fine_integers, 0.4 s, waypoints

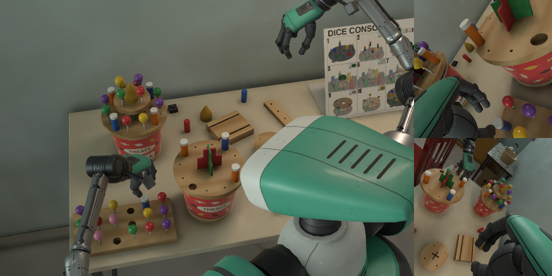R 479 -370 357, -1 0 -100, 49 87 -1, 22, tips 15 28 125, 24 65 126, 7 65 126, -10 40 66, -22 40 59. L 546 108 117, 0 -1 -100, -39 92 -1, 27, tips 15 -26 124, 23 -68 125, 6 -68 125, -10 -41 66, -22 -40 59. Base. Camera -137 486 1126, 51 -45 -73, -66 -75 0
47898,-36991,35668,-8015,-30291,106,2219,1513,2806,12461,2386,6503,12556,671,6547,12566,-1003,3981,6629,-2169,3959,5913,54649,10768,11691,6295,-30750,130,2738,1516,-2561,12422,2336,-6791,12538,604,-6807,12485,-974,-4056,6561,-2182,-3952,5893,0,0,0

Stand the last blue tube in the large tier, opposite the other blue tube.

47846,-37008,35704,-8016,-30295,102,2221,1510,2814,12461,2383,6506,12554,669,6504,12568,-1005,3982,6629,-2104,3967,5867,54678,10973,6453,6555,-30668,15,2752,1447,-2550,12423,2332,-6784,12539,599,-6730,12482,-974,-4055,6569,-2142,-3961,5843,-5,0,-1
